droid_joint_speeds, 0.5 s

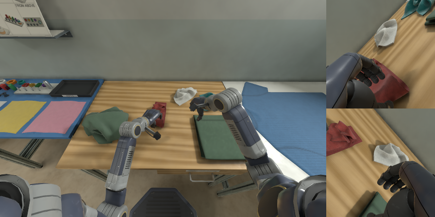R joints 45 43 -58 110 33 -92 17, 495 -171 243, 0 0 -100, 97 25 0, 55, tips 15 12 124, 21 82 125, 4 82 125, -13 82 122, -28 84 109. L joints -57 8 45 105 12 -57 -20, 504 34 158, 30 -16 -94, -83 44 -34, 42, tips 15 -18 124, 21 -75 126, 4 -76 126, -12 -76 122, -27 -78 109. Torso joints 528. Base. Head 0 49. Camera 111 -1 726, 66 0 -75, 0 -100 0

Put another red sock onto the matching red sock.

[0.00, 0.00, 0.00, 0.00, 0.00, 0.00, 0.00, 0.43, 0.000, 0.000, 0.000, 0.000, 0.000, 0.000, 0.000, 0.000, 0.000, 0.000, 0.000, 0.000, 0.000, 0.000, 0.000, -0.01, -0.04, -0.01, -0.08, 0.02, 0.11, 0.00, 0.56, 0.000, 0.000, 0.000, 0.000, 0.000, 0.000, 0.000, 0.000, 0.000, 0.000, 0.000, 0.000, 0.000, 0.000, 0.000, 0.000, 0.000, 0.000, 0.000, 0.00, 0.00]
